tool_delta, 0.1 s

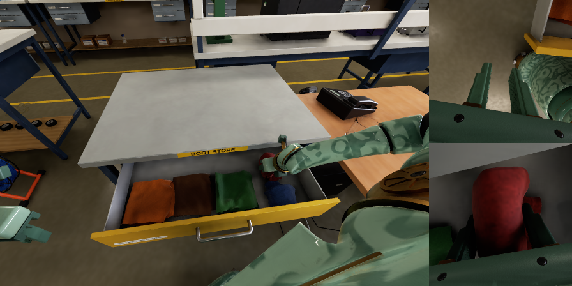R 223 578 375, -6 89 44, 99 0 15, 52. L -393 405 83, 0 100 1, 100 0 2, 24. Base. Head -31 49. Camera 1259, 0 75 66, 100 0 0

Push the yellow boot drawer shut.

R500502501 L500500500 B500500500
